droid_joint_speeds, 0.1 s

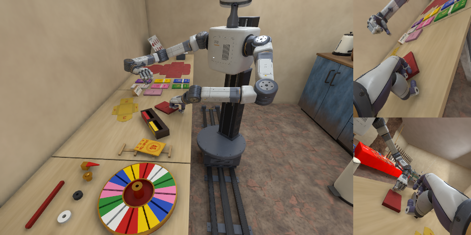R joints 60 47 -57 66 144 -84 -87, 564 -206 141, -7 64 -77, -8 76 64, 18, tips 17 24 106, 17 70 108, 6 44 74, -10 40 66, -21 39 59. L joints 60 35 -76 92 100 -44 -46, 522 1 6, 3 -26 -97, -9 96 -26, 12, tips 17 -28 106, 17 -66 108, 6 -43 74, -10 -40 66, -22 -39 60. Torso joints 615. Base. Camera 1077 698 525, -52 -66 -54, -77 64 -4

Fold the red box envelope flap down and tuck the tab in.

[0.00, 0.01, 0.01, 0.01, 0.00, -0.01, 0.01, 0.81, 0.000, 0.000, 0.000, 0.000, 0.000, 0.000, 0.000, 0.000, 0.000, 0.000, 0.000, 0.000, 0.000, 0.000, 0.000, 0.00, 0.00, 0.00, 0.01, -0.01, 0.00, 0.01, 0.87, 0.000, 0.000, 0.000, 0.000, 0.003, -0.009, 0.000, 0.000, 0.000, 0.000, 0.000, 0.000, 0.000, 0.000, 0.000, 0.000, 0.000, 0.000, 0.00]
